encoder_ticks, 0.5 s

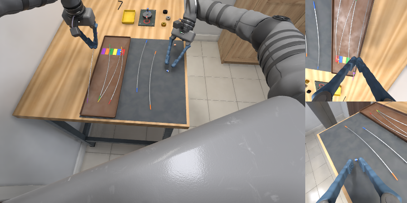R joints 67 44 -79 59 -101 116 -154, 522 -286 39, -41 55 -73, 80 59 0, 18. L joints 98 5 -117 55 -93 81 -1, 679 29 122, 9 -4 -99, 40 92 0, 0. Camera 80 -23 605, 43 -17 -89, -36 -93 0
2805,2548,1146,2715,902,3366,297,18,3164,2106,716,2674,992,2966,2037,0

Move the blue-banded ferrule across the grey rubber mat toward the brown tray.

2781,2560,1163,2768,910,3332,346,18,3040,2017,709,2477,980,2911,2065,0
